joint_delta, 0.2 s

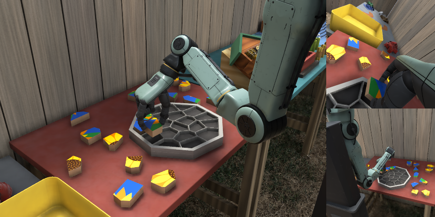R joints 20 0 114 39 -105 -71, 461 -2 89, 1 0 -100, 42 91 0, 30, tips 19 22 149, 20 88 150, 8 54 76, -13 51 67. Torso joints 756. Base. Camera -101 667 606, 54 -70 -47, -79 -61 0

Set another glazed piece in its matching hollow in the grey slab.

R500501493500501499484t501519497i502481496m500499501r500499501
